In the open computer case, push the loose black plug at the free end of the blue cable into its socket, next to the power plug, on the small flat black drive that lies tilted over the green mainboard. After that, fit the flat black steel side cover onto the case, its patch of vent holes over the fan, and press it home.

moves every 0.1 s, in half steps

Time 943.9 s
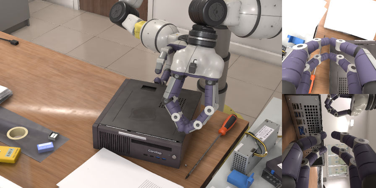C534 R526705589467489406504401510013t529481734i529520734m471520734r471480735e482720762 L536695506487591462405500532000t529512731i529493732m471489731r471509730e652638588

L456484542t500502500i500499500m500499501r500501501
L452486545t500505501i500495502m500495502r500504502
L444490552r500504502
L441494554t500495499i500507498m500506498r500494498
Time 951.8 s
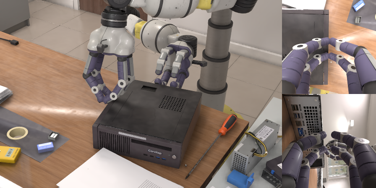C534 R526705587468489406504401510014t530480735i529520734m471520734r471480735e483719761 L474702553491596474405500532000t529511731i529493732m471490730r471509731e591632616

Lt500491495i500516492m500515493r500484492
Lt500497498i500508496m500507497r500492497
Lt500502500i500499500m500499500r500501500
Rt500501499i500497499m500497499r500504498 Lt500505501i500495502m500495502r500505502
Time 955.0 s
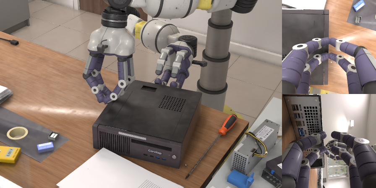C534 R526705587468489406504401510014t529480734i529520734m471520734r471481735e483719761 L474702553491596474405500532000t529512731i529493731m471490730r471509731e591632616

Lt500497498i500508496m500507497r500492496
Lt500502500i500499500m500499500r500499500
Rt501500500 Lt500505501i500494502m500495502r500504502
Li500495502
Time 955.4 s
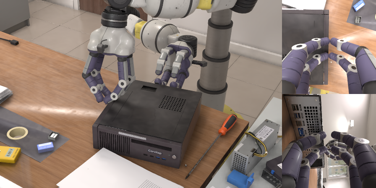C534 R526705587468490406504401510015t529479735i529520734m471520734r471481735e483719761 L474702553491596474405500532001t529516732i529489733m471487731r471512732e591632616

Lt500497499i500505498m500503499r500496498
Lt500483494i500523489m500521491r500478489
Lt500472488i500538479m500535481r500463479
Lt500477489i500533481m500532482r500467481
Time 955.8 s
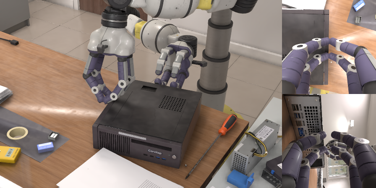C534 R526705587468490406504401510014t530480734i529520734m471520734r471481735e483719761 L474702553491596474405500532000t529512731i529492731m471490730r471509731e591632616

Rt500501500 Lt500484492i500525487m500524488r500475487
Lt500490495i500517492m500516493r500483492
Lt500496498i500509496m500508497r500491496
Lt500502500i500501500m500499500r500499500
Lt500505501i500495502m500495502r500504502
Lt500504501
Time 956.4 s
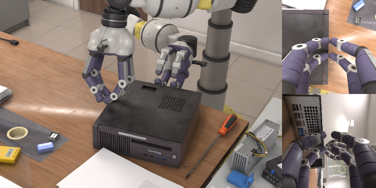C534 R526705587468489406504401510014t530480734i529520734m471520734r471481735e483719761 L474702553491596474405500532000t529515732i529491732m471488731r471511732e591632616

hold
Lt500489496i500514493m500513495r500485493
Lt500477490i500531484m500529486r500469484
Lt500474487i500537479m500536480r500463478
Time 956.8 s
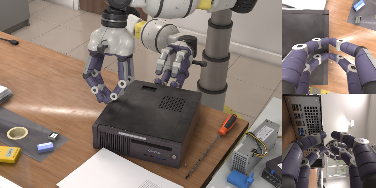C534 R526705587468490406504401510014t530480734i529520734m471520734r471481735e483719761 L474702553491596474405500532000t529512731i529493731m471491730r471510731e591632616

Lt500481491i500528485m500528485r500471484
Lt500487494i500520490m500519490r500479489
Lt500493497i500512495m500511495r500487494
Lt500499499i500504499m500503499r500495498
R501500502 L496498498t500505501i500495502m500495502r500503501
R502502506 L491494495t500505501i500495502m500495502r500504501
R503504510 L486492486r500503501
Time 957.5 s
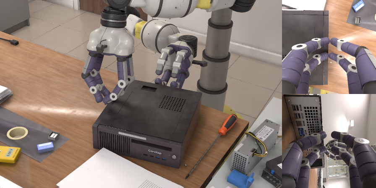C534 R526705587468490406504401510014t530480734i529520734m471520734r471481735e483719761 L473702552491596474405500532002t529517732i529489733m471486732r471512732e590631617

R503504510 L483492473t500489496i500515493m500515493r500484493
R504504507 L484496469t500476490i500533483m500532484r500467484
R502502506 L488496476t500473487i500536478m500537479r500463479
L491498479t500481491i500527485m500528485r500473485
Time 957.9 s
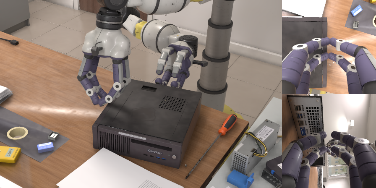C534 R527706589468489406504401510014t530480734i529520734m471520734r471481735e483720762 L470701547492597476405500532000t529512731i529493731m471490730r471508731e579624627

R501500504 L491498479t500488494i500519490m500520490r500481490e446466563
L495500488t500494497i500511495m500512495r500489495e446466566
R501502504 Lt500500499i500503499m500503499r500497499e468480545
Lt500505501i500495502m500495502r500505502
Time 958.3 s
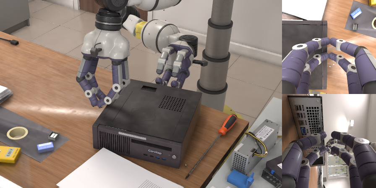C534 R527706590468489406504401510014t530480734i529520734m471520734r471481735e483721763 L470701545491596475405499532000t529513731i529492732m471489731r471510731e570618638

hold
Lt500503501
Lt500489496i500515493m500516493r500484493
R500500500 Lt500476490i500532483m500533484r500467483
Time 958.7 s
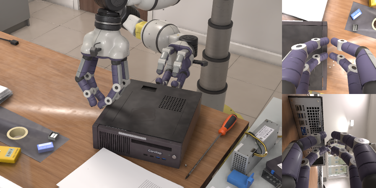C534 R527706590468489406504401510014t530480734i529520734m471520734r471481735e483721763 L470701544491596474405500532000t529515731i529491732m471488731r471510731e570618639

Lt500474487i500535479m500536480r500464479
Lt500482492i500527486m500527486r500473486
Lt500489495i500519491m500519491r500481491
Lt500495497i500511495m500510495r500489495
Lt500500499i500502499m500502499r500497499
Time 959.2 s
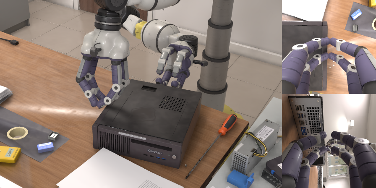C534 R527706590468490406504401510014t530480734i529520734m471520734r471481735e483721763 L470701544491596474405500532000t529513731i529493731m471489731r471509731e570618639

Lt500505501i500495502m500495502r500505502
Lt500504502
Li500496502r500503501
Lt500490496i500514494m500515494r500485494
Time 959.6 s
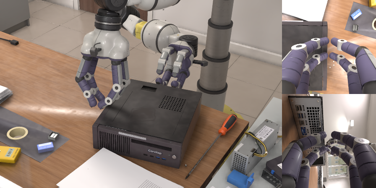C534 R527706590468490406504401510014t530480734i529520734m471520734r471481735e483721763 L470701544491596474405500532003t529517733i529488733m471485732r471513733e570618639

Lt500477490i500531484m500532485r500469484
Lt500473487i500537478m500537479r500463479
Lt500480490i500529483m500530483r500470483
Lt500486493i500522488m500522489r500478488
Lt500492496i500514493m500514493r500486493
Lt500498498i500505497m500505497r500494497
Lt500504501i500497501m500497501r500502501
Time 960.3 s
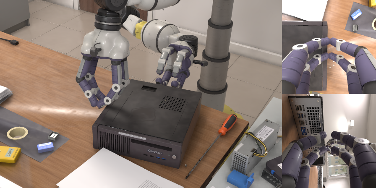C534 R527706590468490406504401510014t530480734i529520734m471520734r471481735e483721763 L470701544491596474405500532000t529513731i529492731m471489731r471510731e570618639

Lt500505502i500495503m500495502r500504502
Li500495502
Lt500495498i500507497m500508497r500493497
Lt500481492i500525487m500526488r500475488
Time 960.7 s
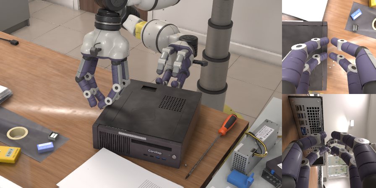C534 R527706590468490406504401510014t530480734i529520734m471520734r471481735e483721763 L470701544491596474405500532001t529516732i529490733m471487732r471511732e570618639

Lt500472486i500539478m500539479r500462478
Lt500477489i500532482m500533482r500467482
Lt500484492i500524487m500524487r500475487
Lt500490495i500516492m500516492r500483492
Lt500496498i500507497m500508497r500492496
Lt500502500i500499501m500499500r500501500
Lt500505502i500495503m500495502r500504502
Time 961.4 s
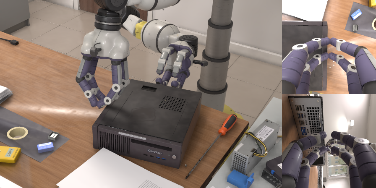C534 R527706590468490406504401510014t530480734i529520734m471520734r471481735e483721763 L470701544491596474405500532000t529514731i529492732m471489731r471510732e570618639

Lt500504501i500495502r500504501
Lt500495498i500506497m500506497r500494497
Lt500482492i500525487m500524488r500476488
Lt500472487i500538478m500538479r500462479
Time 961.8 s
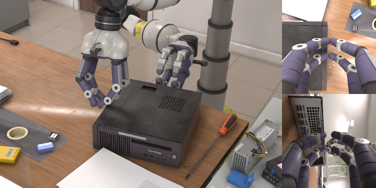C534 R527706590468490406504401510014t530480734i529520734m471520734r471481735e483721763 L470701544491596474405500532000t529513731i529493732m471489731r471509731e570618639

Lt500477489i500532481m500532482r500468482
Lt500484492i500524487m500524488r500477488
Lt500491495i500516492m500516493r500485493
Lt500497498i500508496m500507497r500493497
Lt500502500i500499500m500499500r500501500
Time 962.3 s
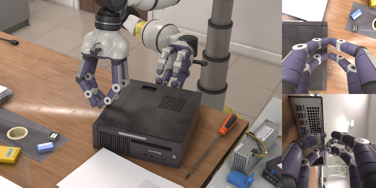C534 R527706590468490406504401510014t530480734i529520734m471520734r471481735e483721763 L470701544491596474405500532000t529513731i529492732m471489731r471510731e570618639

Lt500505501i500495502m500495502r500505502
hold
Lt500495499i500506498m500506498r500495498
Lt500482493i500525488m500524488r500476488
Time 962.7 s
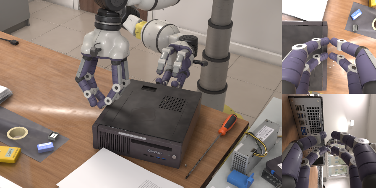C534 R527706590468490406504401510014t530480734i529520734m471520734r471481735e483721763 L470701544491596474405500532000t529514731i529492732m471488731r471510731e570618639

Lt500472487i500538478m500538479r500462479
Lt500477489i500532481m500532482r500468482
Lt500484492i500524487m500524488r500477488
Lt500491495i500516492m500516493r500485493
Lt500497498i500508496m500507497r500493497
Lt500502500i500499500m500499500r500501500
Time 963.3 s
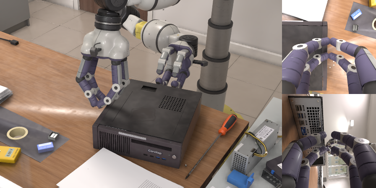C534 R527706590468490406504401510014t530480734i529520734m471520734r471481735e483721763 L470701544491596474405500532000t529513731i529492732m471489731r471510731e570618639

Lt500505501i500495502m500495502r500505502
Lr500504502
Lt500495499i500506498m500506498r500494498
Lt500482493i500525488m500524489r500476489
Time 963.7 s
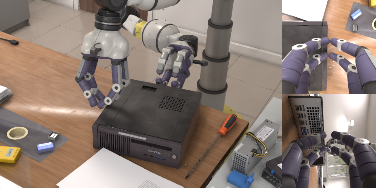C534 R527706590468490406504401510014t530480734i529520734m471520734r471481735e483721763 L470701544491596474405500532000t529514731i529492732m471488731r471510731e570618639

Lt500472487i500538478m500538479r500462479
Lt500477489i500532481m500532482r500468482
Lt500484493i500524487m500524488r500477488
Lt500491495i500516491m500516492r500485492
Lt500497498i500508496m500507497r500493497
Lt500502500i500499500m500499500r500501500
Lt500505501i500495502m500495502r500505502
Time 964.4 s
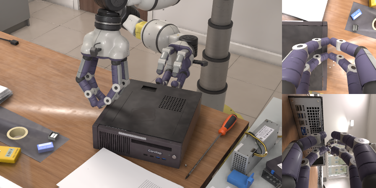C534 R527706590468490406504401510014t530480734i529520734m471520734r471481735e483721763 L470701544491596474405500532000t529514731i529492732m471488731r471510731e570618639

Lt500504501r500504502
Lt500496499i500507498m500506498r500494498
L499498498t500482493i500525488m500524488r500476488
L494496490496500501500t500472487i500538478m500538479r500462478e531522459
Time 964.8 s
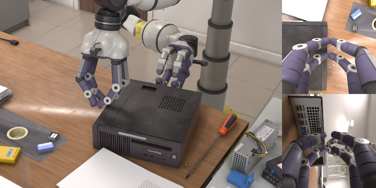C534 R527706590468489406504401510014t530480734i529520734m471520734r471481735e483721763 L470700544491596474405500532000t529513731i529493732m471489731r471509731e570618638

L494496484493500504500t500477489i500533481m500533482r500467482
L497498484491500505500t500484492i500525486m500524488r500476487
L496498483490502506500t500490495i500517491m500516492r500484492
R501498502497500500500 L492496481490502506500t500496498i500509496m500508497r500492497
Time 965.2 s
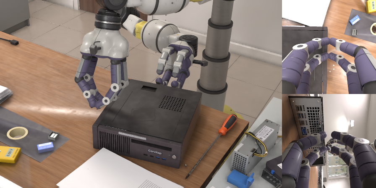C534 R527706590468490406504401510014t530480734i529520734m471520734r471481735e483721763 L468699540489593466405501532000t529512731i529493732m471490731r471509731e581626626

R500500500 L490492472485500507500t500502500i500500499m500500501r500501500
L489494468481500508500t500505501i500495502m500495502r500505502
L491498471482502507500
L493502480488502505500t500501500i500499500m500499500r500500501
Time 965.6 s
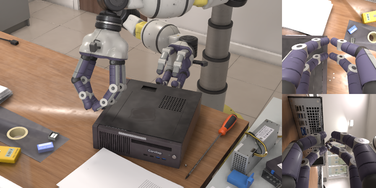C534 R527706590468489406504401511014t530480734i529520734m471520734r471481735e483721763 L466698534485588455405501532002t529517732i529489733m471486732r471513732e586629621

L494504487t500487495i500518491m500518492r500482492
L498508491t500476489i500534481m500534482r500466482
L502506493t500475488i500535480m500536480r500464479
L503504497498500501500t500482491i500526485m500527486r500473485
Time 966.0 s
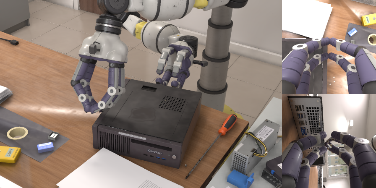C534 R527706590468489406504401511014t530480734i529520734m471520734r471481735e483721763 L466699531484587453405500532000t529512731i529493731m471490731r471509731e586630621

L502502499t500489494i500518491m500519491r500481490
Lt500495497i500510495m500510495r500489495
R500500500 Lt500501499i500502499m500502499r500498498
Lt500505502i500494503m500495502r500505502
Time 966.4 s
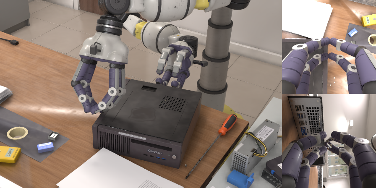C534 R527706590468489406504401511014t530480734i529520734m471520734r471481735e483721763 L466700531484587452405500532000t529514731i529493731m471489731r471510731e587631620

Lr500504502
Lt500500501i500499500m500500501r500499500
Lt500486494i500519490m500519491r500480491
Lt500474488i500535480m500535481r500465481
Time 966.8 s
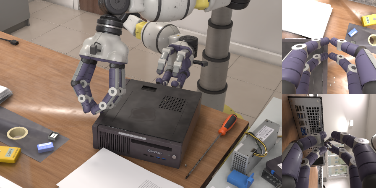C534 R527706590468489406504401511014t530480734i529520734m471520734r471481735e483721763 L466700531484587452405500532000t529514731i529492731m471489731r471510731e587631620

Lt500475487i500534480m500535479r500465479
Lt500483491i500526486m500527485r500474485
Lt500489494i500518491m500519491r500482491
Lt500495497i500510495m500511495r500490495
Lt500501500i500502500m500502499r500498499
Lt500505502i500494503m500495502r500505502
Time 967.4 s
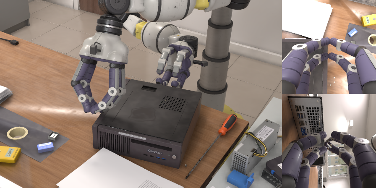C534 R527706590468489406504401511014t530480734i529520734m471520734r471481735e483721763 L466700531484587452405500532000t529515731i529492731m471488731r471510731e587631620

hold
Lt501500500i500499500m500501500r500499500
Lt500486494i500519491m500519491r500481491
Lt500474488i500535481m500535482r500465482
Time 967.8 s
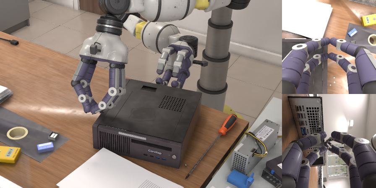C534 R527706590468489406504401511014t530480734i529520734m471520734r471481735e483721763 L466700531484587452405500532000t530513731i529493731m471489731r471509731e587631620

Lt500475487i500535479m500536479r500464479
Lt500482491i500527485m500528486r500473485
Lt500488494i500519490m500519490r500481490
Lt500494497i500511495m500511495r500489495
Lt500500499i500502499m500503499r500497499
Lt500505501i500494502m500495502r500505502
L502502499i500495503m500496502
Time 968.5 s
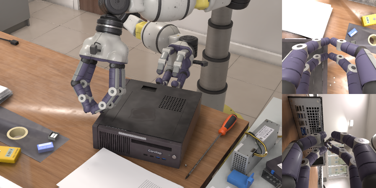C534 R527706590468489406504401511014t530480734i529520734m471520734r471481735e483721763 L466700531484587452405500532000t530515731i529491732m471488731r471511732e587631620

L502506499t500500501i500499501m500501500r500500501
L502506499t500486495i500519491m500519491r500481491
L503506500t500475488i500535480m500535481r500465481
Lt500476488i500534480m500534481r500465480
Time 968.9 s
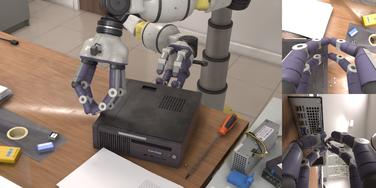C534 R527706590468489406504401511014t530480734i529520734m471520734r471481735e483721763 L466700531484587452405500532000t530513731i529492731m471489731r471509731e587631620

Lt500483492i500526486m500526487r500474486
Lt500490495i500518491m500517492r500482491
Lt500496497i500510495m500509496r500490495
Lt500501500i500501500m500501500r500498499
Lt500505502i500494503m500495503r500504502
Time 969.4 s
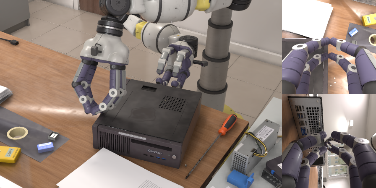C534 R527706590468489406504401511014t530480734i529520734m471520734r471481735e483721763 L466701531484587453405500532000t530514731i529492731m471490730r471510731e587631619

hold
Lt500501500i500499500m500499501r500499500
Lt500486494i500519490m500515492r500482490
Lt500474488i500535480m500529483r500467481
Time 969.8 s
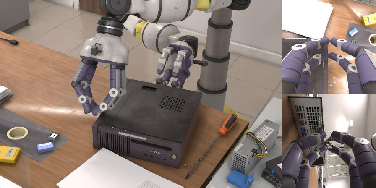C534 R527706590468489406504401511014t530480734i529520734m471520734r471481735e483721763 L466701531484587453405500532000t530514731i529492731m471490731r471511731e587631620

L499502498t500475487i500535479m500532480r500466478
Lt500482491i500527485m500524486r500474485
Lt500489494i500519490m500517492r500481491
Lt500495497i500511495m500509496r500489495
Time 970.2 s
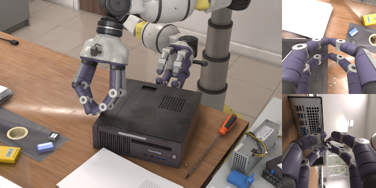C534 R527706590468489406504401511014t530480734i529520734m471520734r471481735e483721763 L466701531484587453405500532000t530512731i529492731m471490729r471510730e587631620

Lt500500499i500503499m500502500r500496499
Lt500505502i500495503m500494504r500504503
Lm500495503
hold
